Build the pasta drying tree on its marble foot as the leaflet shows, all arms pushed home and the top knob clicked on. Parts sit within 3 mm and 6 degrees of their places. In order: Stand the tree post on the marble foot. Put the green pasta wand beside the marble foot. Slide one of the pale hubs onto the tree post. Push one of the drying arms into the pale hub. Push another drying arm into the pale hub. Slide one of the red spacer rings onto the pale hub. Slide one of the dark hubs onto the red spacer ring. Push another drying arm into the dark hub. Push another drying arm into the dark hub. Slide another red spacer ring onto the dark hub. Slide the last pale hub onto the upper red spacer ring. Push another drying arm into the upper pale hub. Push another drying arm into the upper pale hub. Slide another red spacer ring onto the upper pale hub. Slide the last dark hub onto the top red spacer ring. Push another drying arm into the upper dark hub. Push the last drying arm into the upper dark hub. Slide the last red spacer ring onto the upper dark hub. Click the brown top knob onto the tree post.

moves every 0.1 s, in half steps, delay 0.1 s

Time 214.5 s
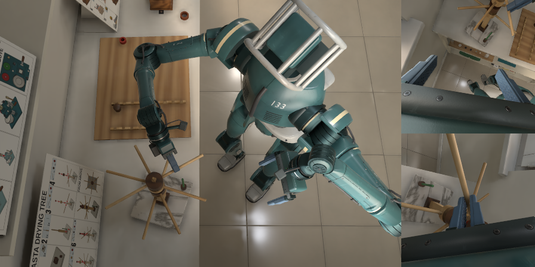C570 R479824335535573441535431436008e452811438 L548787315448585491484500599110e636775289

hold
R494500496
R489500494
R485500491
R486500493
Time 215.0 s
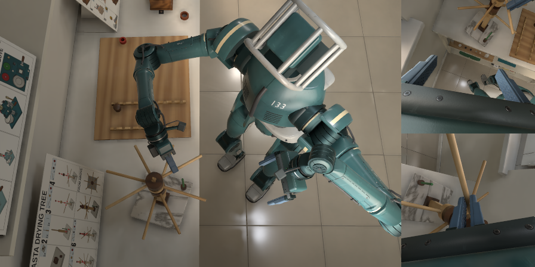C570 R477824334535573441535431436008e452811437 L548787315448585491484500599110e636775289

R491500495
hold
hold
hold
R500500500500500500515
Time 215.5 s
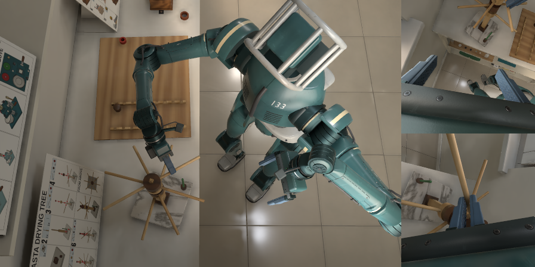C570 R476824334535573441535431436008e452811436 L548787315448585491484500599110e636775289

hold
hold
hold
R496494506
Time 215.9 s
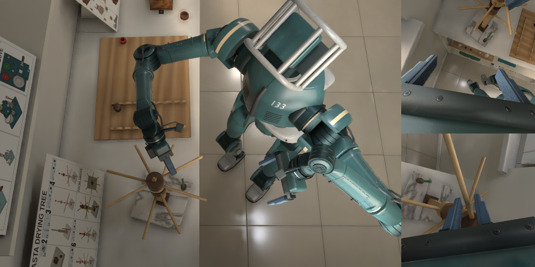C570 R476824334535573441535431436023e452811436 L548787315448585491484500599110e636775289

R490480517
R477468533500502500500
R463460552502506499500
R444476569506518498522e494476570
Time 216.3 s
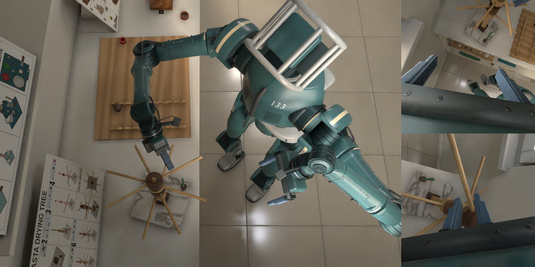C570 R471819340534573441534431435023e451808442 L548787315448585491484500599110e636775289

R425512584512532497500
R412540591517542493500
R409550594518546490500
R412550595517548489500
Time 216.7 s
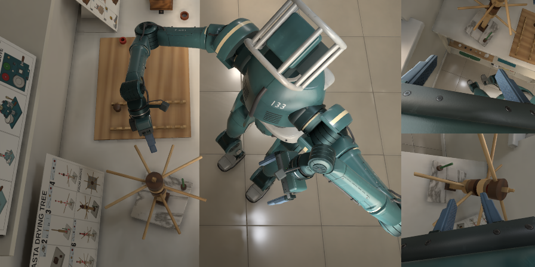C570 R454824359521578440510438423045e453806462 L548787315448585491484500599110e636775289

R415550597514548488500
R415550598514550486500
R419552601513550484500
R421552601510550483500
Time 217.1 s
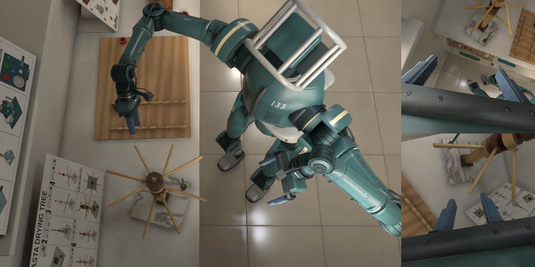C570 R437835381508582443475446419045e460803481 L548787315448585491484500599110e636775289

R423550602507552482500
R423552606507554480500
R428552608504552479500
R433552608501552478500
